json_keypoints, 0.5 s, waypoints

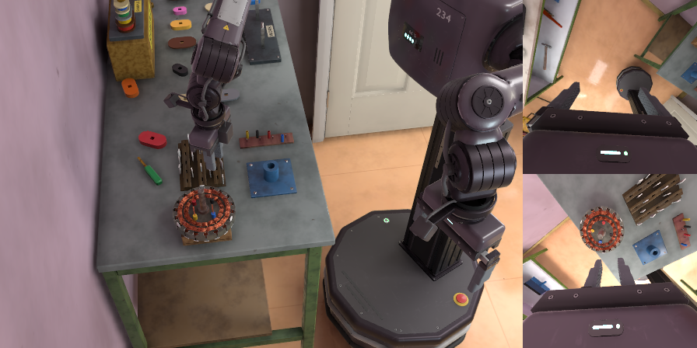R 575 -139 242, 0 0 -100, -80 -60 0, 28. L 460 408 468, 0 0 -100, 0 -100 0, 110. Base. Camera 952 705 1269, -33 -56 -76, -85 53 -3
{"right": {"points": [575.7, -138.7, 361.9, 594.4, -124.2, 241.8, 555.9, -153.5, 242.0]}, "left": {"points": [460.2, 408.3, 587.8, 459.9, 343.1, 467.9, 459.9, 473.1, 467.7]}, "base": [0.0, 0.0, 0.000]}

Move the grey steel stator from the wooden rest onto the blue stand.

{"right": {"points": [603.4, -155.6, 320.0, 627.4, -153.8, 200.0, 579.2, -157.3, 200.0]}, "left": {"points": [460.0, 408.6, 587.7, 459.7, 343.2, 467.9, 459.7, 473.2, 467.5]}, "base": [-0.1, -0.1, 0.000]}
